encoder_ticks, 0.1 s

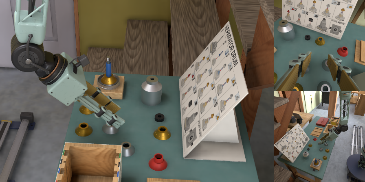R joints -17 48 143 1 -53 1, 698 203 115, 65 18 -74, 27 -96 0, 56. Torso joints 145. Camera 782 -827 971, -1 80 -60, 100 4 3
1850,2594,3671,2062,1443,2055,56,145

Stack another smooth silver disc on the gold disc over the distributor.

1884,2617,3659,2060,1432,2046,56,145
